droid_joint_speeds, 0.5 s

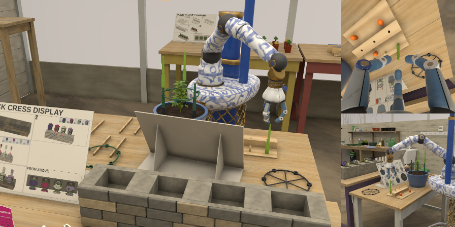R joints -39 49 30 74 -24 64 21, 370 470 178, -1 0 -100, 64 77 -1, 35, tips 0 -26 146, 22 13 146, -22 13 146. Torso joints 484. Base. Camera 1725 886 769, -76 -53 -39, -57 82 0

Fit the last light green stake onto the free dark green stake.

[-0.01, 0.04, -0.02, 0.01, -0.01, -0.05, 0.01, 0.78, 0.000, 0.007, 0.000, -0.006, -0.002, 0.000, 0.006, -0.003, 0.000, 0.000, 0.000, 0.000, 0.000]
